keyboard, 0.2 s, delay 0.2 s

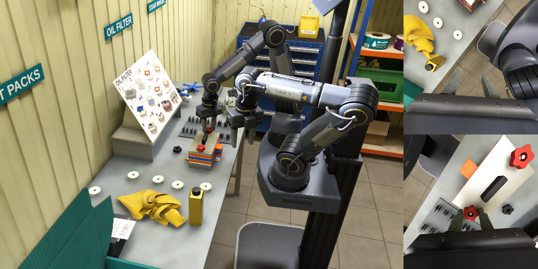R 44 806 1314, 0 100 0, -87 0 -50, 35. L 146 638 958, -1 100 0, 94 1 35, 52. Base. Camera 918, 1 54 84, 100 -2 0

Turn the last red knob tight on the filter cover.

R> e24 x11
